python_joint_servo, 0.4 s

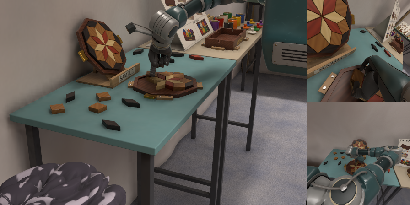R joints 87 43 -105 114 54 -100 145, 508 -171 23, 10 7 -99, 37 -93 -3, 20, tips 17 22 107, 17 69 108, 7 45 62, -10 43 56, -22 42 51. Torso joints 642. Base. Camera -24 1041 479, 37 -85 -39, -92 -40 1
arm.servo_j([1.513, 0.742, -1.828, 1.990, 0.940, -1.752, 2.525])
arm.gripper.move(0.020)
arm.move_thumb(0.017, 0.022, 0.107)
arm.move_index(0.017, 0.069, 0.108)
arm.move_middle(0.007, 0.045, 0.062)
arm.move_ring(-0.010, 0.043, 0.056)
arm.move_little(-0.022, 0.042, 0.051)
torso.move(0.642)
base.move(0.000, 0.000, 0.000)

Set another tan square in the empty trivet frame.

arm.servo_j([1.498, 0.774, -1.808, 1.982, 0.961, -1.697, 2.500])
arm.gripper.move(0.005)
arm.move_thumb(0.016, 0.028, 0.104)
arm.move_index(0.018, 0.061, 0.105)
arm.move_middle(0.007, 0.044, 0.063)
arm.move_ring(-0.011, 0.044, 0.055)
arm.move_little(-0.021, 0.041, 0.051)
